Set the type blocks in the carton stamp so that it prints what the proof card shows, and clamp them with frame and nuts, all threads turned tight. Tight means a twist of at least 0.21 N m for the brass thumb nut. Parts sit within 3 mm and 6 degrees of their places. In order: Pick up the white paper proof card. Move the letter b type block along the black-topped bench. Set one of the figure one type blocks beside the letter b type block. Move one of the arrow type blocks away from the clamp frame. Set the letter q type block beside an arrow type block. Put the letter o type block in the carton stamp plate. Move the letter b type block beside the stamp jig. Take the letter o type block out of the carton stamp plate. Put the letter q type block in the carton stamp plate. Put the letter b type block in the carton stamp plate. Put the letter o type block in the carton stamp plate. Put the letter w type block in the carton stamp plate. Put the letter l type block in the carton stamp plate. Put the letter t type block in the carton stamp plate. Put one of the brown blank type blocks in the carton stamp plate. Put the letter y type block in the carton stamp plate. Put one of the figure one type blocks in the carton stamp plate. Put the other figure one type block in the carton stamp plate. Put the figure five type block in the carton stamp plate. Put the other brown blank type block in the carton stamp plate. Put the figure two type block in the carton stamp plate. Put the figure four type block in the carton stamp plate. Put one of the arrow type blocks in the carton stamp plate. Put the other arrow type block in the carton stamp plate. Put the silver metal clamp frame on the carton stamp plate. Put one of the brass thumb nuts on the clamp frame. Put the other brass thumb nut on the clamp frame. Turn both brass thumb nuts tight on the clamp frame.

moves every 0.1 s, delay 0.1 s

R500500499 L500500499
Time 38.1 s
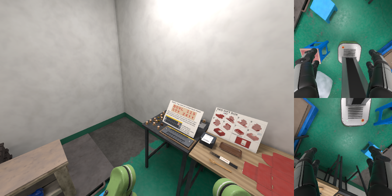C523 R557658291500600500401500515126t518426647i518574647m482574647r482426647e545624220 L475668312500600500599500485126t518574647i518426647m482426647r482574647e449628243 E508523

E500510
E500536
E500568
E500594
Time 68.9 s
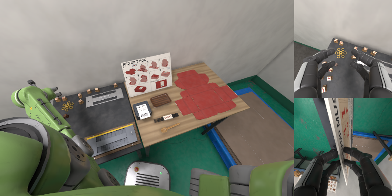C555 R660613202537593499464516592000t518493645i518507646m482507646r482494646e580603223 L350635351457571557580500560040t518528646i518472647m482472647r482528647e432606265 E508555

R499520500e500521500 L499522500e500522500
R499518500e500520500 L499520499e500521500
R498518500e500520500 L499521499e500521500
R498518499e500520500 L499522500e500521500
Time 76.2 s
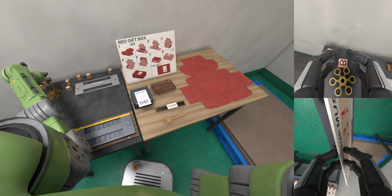C555 R660611202537593499464516592000t518493645i518507646m482507646r482494646e581602222 L324633381465573559586501550015t518515646i518485646m482482648r482519648e403591292 E508555

L536500452497522497500r500493498
L536501452498522497500m500507498
L536501452499522498500
L537501452500523498500m500507497r500492497
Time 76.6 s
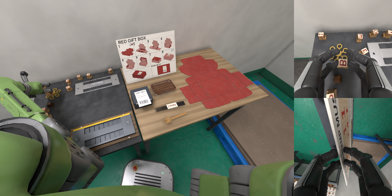C555 R660612202537593499464516592000t518493645i518507646m482507646r482494646e580602223 L341633360485576563598501522015t518515646i518485646m482482647r482518648e412597276 E508555

L537501452501523498500m500508497
L536501452503522498500r500491497
L535504453504521498500r500491497
L534511455504521498500m500509497
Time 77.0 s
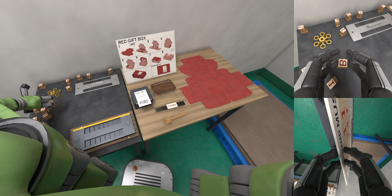C555 R660612202537593499464516592000t518493645i518507646m482507646r482494646e580602223 L359633336509574567599501486015t518515646i518485646m482482647r482518647e423601261 E508555

L525519467504516498500r500490496
L512527484502509498500
L503527495r500489496
L500520500m500510496
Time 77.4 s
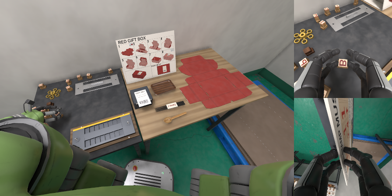C555 R660612203537593499464515592000t518493645i518507646m482507646r482494646e580602223 L368640325522571567595501469015t518515646i518485646m482482647r482518647e426605258 E508555

L499511500
Lm500511496r500489496
Lr500488496
L500501500
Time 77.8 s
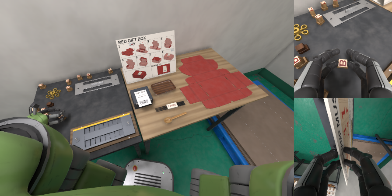C555 R660612202537593499464516592000t518493645i518507646m482507646r482494646e580602223 L368645325523571567595500468015t518515646i518485646m482482647r482518647e426607258 E508555

Lm500512496
Lt500507500i500493500m500505497r500494497
L499500500t500512500i500488500m500498497r500501497
Lm500496497r500503497
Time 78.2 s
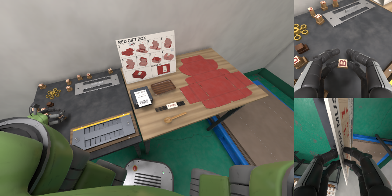C555 R660612202537593499464516592000t518493645i518507646m482507646r482494646e580602223 L368646325523571567595500468021t518519646i518482646m482482646r482518647e426607258 E508555

Lm500495498r500505498
Lm500495500r500506499
Lm500494502r500507502
hold
